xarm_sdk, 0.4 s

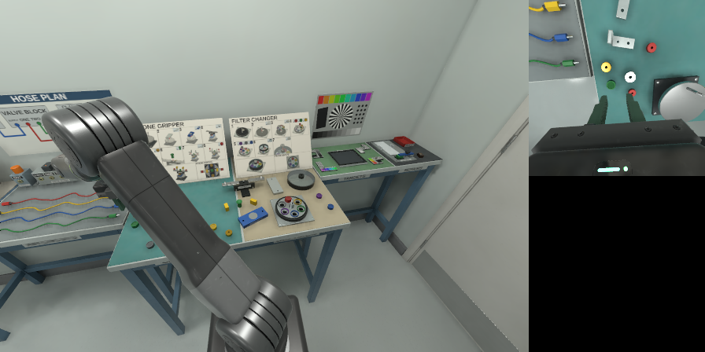R 465 451 109, 0 -1 -100, 13 -99 1, 33. Base. Camera -83 -4 648, 79 -6 -62, -8 -100 0
arm.set_servo_cartesian([465.5, 450.5, 109.5, 179.6, 0.2, 7.7])
arm.set_gripper_position(258)
base.move(0.0, 0.0, 0.0)

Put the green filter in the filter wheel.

arm.set_servo_cartesian([463.3, 468.5, 71.1, 180.0, 0.1, 7.7])
base.move(0.1, -0.1, 0.0)
